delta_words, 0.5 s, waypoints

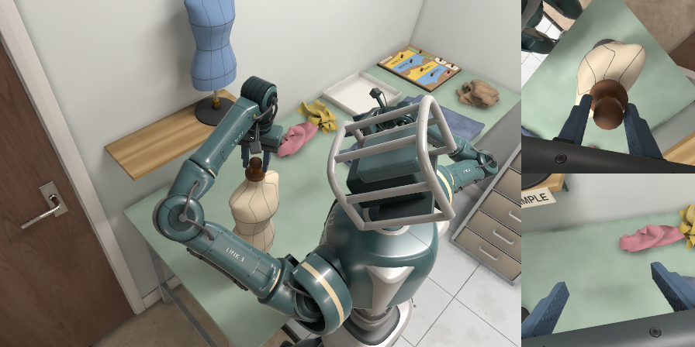R 327 836 997, -59 65 48, 63 1 77, 100. L 14 689 665, 0 100 -1, -96 0 28, 39. Base. Camera 1201, 3 74 68, 100 -4 0

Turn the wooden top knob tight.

R right 0 L up 1 near 1 ccw 46 tipleft 1 B500500500
